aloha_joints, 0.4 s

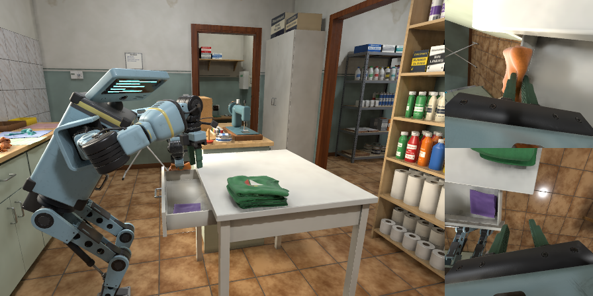R joints 136 73 -81 108 98 -106 15, 458 -415 1012, 9 0 -100, 35 -94 3, 42. L joints 134 14 -123 111 -95 100 -88, 445 181 808, 14 65 -74, 0 -75 -66, 12. Torso joints 341. Base. Camera 342 -1287 1291, 23 94 -25, 97 -24 1
[2.333, 0.243, -2.146, 1.936, -1.661, 1.738, -1.542, 0.11, 2.368, 1.282, -1.407, 1.886, 1.712, -1.856, 0.269, 0.38, 0.341, 0.000, 0.000, 0.000]

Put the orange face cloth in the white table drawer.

[2.320, 0.165, -2.144, 1.879, -1.632, 1.737, -1.525, 0.07, 2.372, 1.281, -1.405, 1.885, 1.714, -1.860, 0.270, 0.38, 0.339, 0.000, 0.000, 0.000]
